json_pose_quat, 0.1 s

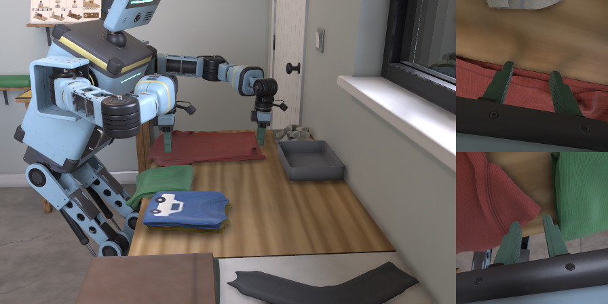R 351 -139 84, 0 0 -100, 27 -96 0, 30. L 621 162 24, -7 -2 -100, 27 -96 0, 50. Base. Camera 847 -1462 602, -20 91 -36, 98 21 0
{"right": {"position": [0.351, -0.139, 0.084], "rotation": [0.000, 0.991, 0.134, -0.002], "gripper": 0.030}, "left": {"position": [0.621, 0.162, 0.024], "rotation": [0.007, 0.990, 0.137, -0.036], "gripper": 0.050}, "base": [0.000, 0.000, 0.000]}

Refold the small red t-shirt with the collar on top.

{"right": {"position": [0.351, -0.140, 0.084]}, "left": {"position": [0.627, 0.163, 0.025], "rotation": [0.006, 0.990, 0.137, -0.027], "gripper": 0.047}}
